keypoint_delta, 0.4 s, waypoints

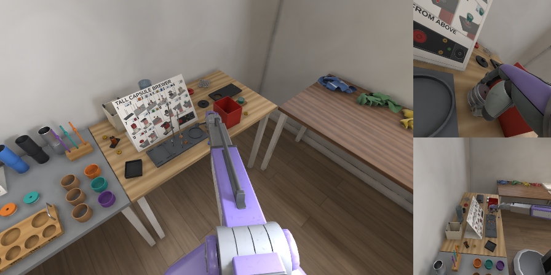R 12 866 878, -2 97 25, -5 -25 97, 41, tips 15 16 122, 24 72 123, 6 72 122, -8 28 67, -16 30 58. Base. Camera 894, 0 75 66, 100 0 0

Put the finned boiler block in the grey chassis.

R500465500500496515502503486t502522495i498487498m500492498r500500498l500501499 B500500500
